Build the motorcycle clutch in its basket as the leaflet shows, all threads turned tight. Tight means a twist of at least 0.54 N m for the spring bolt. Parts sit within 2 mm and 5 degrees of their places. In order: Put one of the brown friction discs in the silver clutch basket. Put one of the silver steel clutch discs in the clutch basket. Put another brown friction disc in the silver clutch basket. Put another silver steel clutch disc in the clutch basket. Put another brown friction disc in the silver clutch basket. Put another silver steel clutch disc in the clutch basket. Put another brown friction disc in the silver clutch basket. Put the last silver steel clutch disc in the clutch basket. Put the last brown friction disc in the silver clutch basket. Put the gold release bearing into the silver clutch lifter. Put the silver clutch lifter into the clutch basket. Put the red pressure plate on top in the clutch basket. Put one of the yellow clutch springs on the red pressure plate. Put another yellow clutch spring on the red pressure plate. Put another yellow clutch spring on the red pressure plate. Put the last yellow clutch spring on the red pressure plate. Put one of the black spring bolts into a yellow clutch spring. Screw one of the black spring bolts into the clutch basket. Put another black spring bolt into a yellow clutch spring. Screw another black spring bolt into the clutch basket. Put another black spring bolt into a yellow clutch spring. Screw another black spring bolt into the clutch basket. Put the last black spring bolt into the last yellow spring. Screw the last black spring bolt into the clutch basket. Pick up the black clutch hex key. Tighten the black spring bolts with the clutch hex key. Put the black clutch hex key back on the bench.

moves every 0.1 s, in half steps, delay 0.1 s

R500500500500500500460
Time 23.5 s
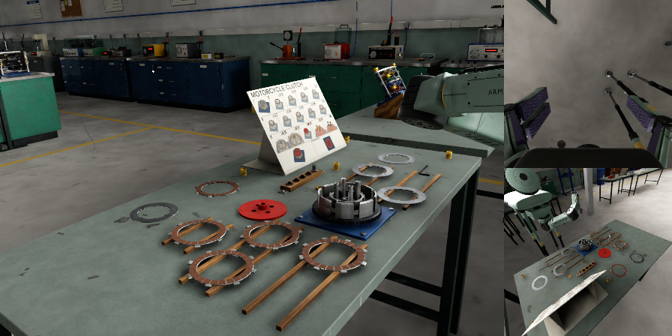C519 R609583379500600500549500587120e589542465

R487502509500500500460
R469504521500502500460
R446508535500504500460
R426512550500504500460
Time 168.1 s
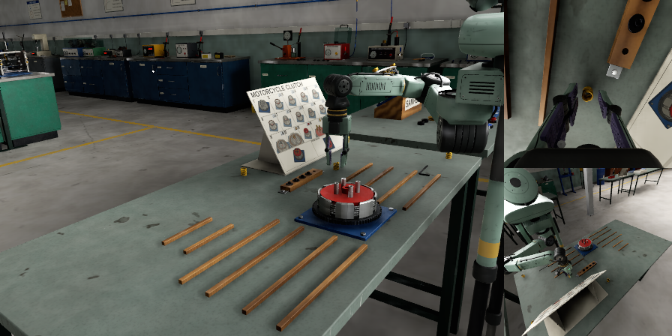C519 R567609588500600499408500540032e653559616

hold
hold
hold
hold
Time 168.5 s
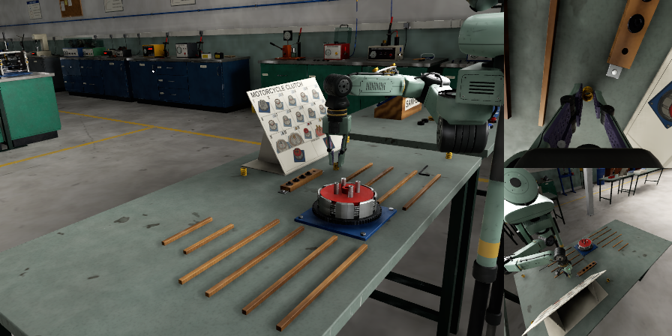C519 R567609588500600499408500540018e653558616

hold
hold
hold
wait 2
R499480496500498500500
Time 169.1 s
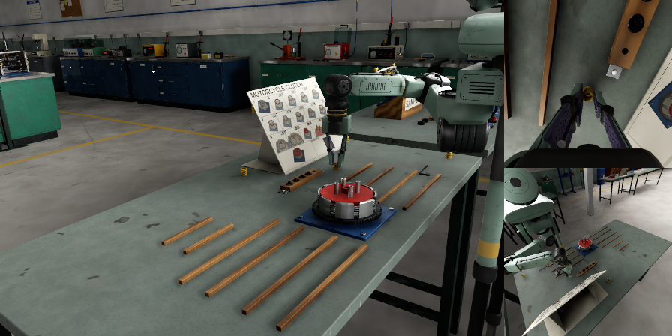C519 R567609588500600499408500540018e653558616

R499462486500490500500
R495464454500468500500
R488472423500446500500e454486503
R486474401500432500500e435488503
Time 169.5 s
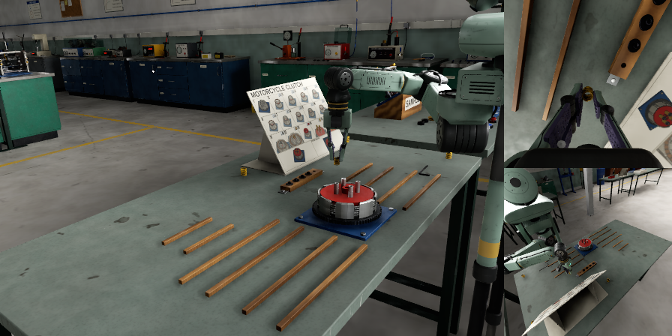C519 R567603581500600499403500524018e651557616

R485474395500426500500e423490501
R484474391500424500500e410492498
R486472391500424498500e400490492
R486472393498424498500e399488484
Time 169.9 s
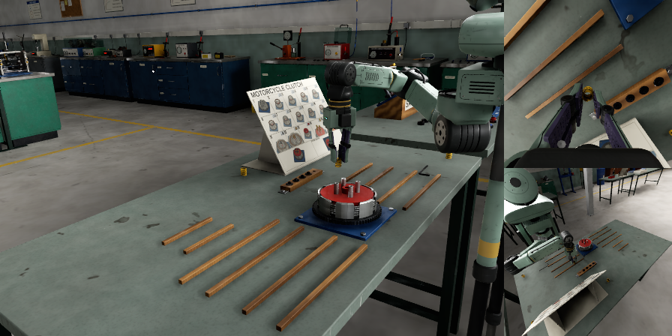C519 R563597558500600501405500469018e634553615

R486472391498422500500e393488475
R484474391498424500500e389488465
R484474391498424500500e387490456
R486472391498424500500e387492445
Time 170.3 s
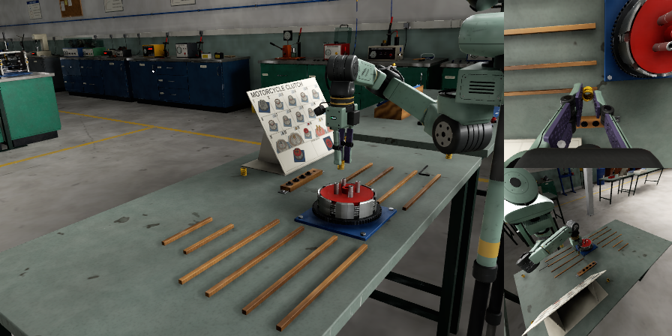C519 R560590534500600500439500421018e610550610

R485472395498426500500e393492438
R486474401500430500500e402488432
R488478409500436500500e417490433
R492484430498452500500e440498447
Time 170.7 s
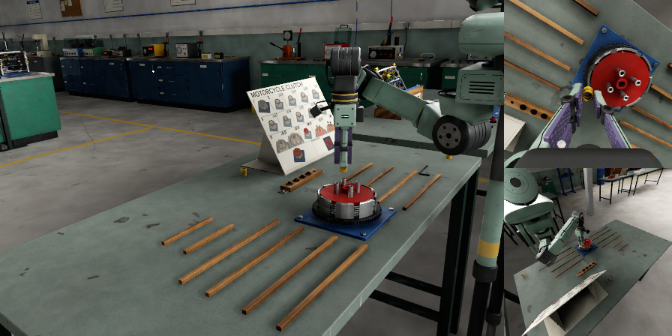C519 R557584511500600501490501401018e586547596

R494488452498466500500e462500463
R495494476498482500500
hold
hold
